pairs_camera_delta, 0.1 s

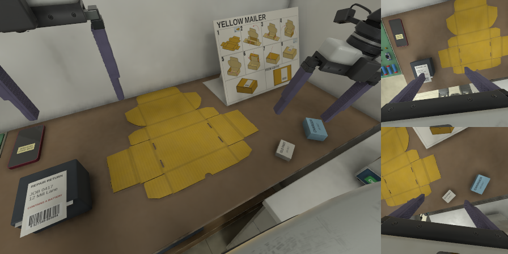R 291 -38 438, -19 66 73, 98 14 13, 128. L -196 -46 295, 0 68 73, 92 -28 26, 128. Base. Camera 440, 0 -68 -73

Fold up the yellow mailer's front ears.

R: position x=-13 y=+15 z=+12 rotation rx=-1.5 ry=-2.4 rz=-1.1 | L: position x=+0 y=+0 z=+0 | base forward=+0 left=+0 turn_left=+0.0
